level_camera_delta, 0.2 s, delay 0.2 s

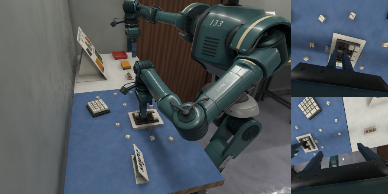R -63 294 976, 0 100 0, -24 0 97, 110. L 0 480 692, 1 100 1, -27 -1 96, 17. Base. Camera 540, 1 50 87, 100 -3 0

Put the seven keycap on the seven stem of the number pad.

R500500500 L502513499500501500494 B500500500
